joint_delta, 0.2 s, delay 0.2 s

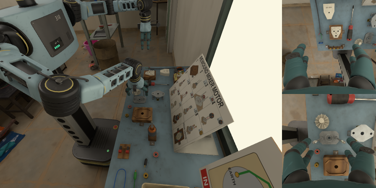R joints 71 25 -95 90 -99 62 -119, 454 -2 96, -2 29 -96, 100 5 0, 88, tips 19 -52 131, 19 52 131, -19 52 131, -19 -52 131. L joints 73 63 -69 102 -96 97 -53, 476 310 247, 0 0 -100, 0 -100 0, 112, tips 19 66 131, 19 -66 131, -19 -66 131, -19 66 131. Torso joints 778. Base. Camera 589 -543 619, -15 70 -70, 99 14 -7

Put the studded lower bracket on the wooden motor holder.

R454476479441475453473501t500500500i500500500m500500500r500500500 B500500500
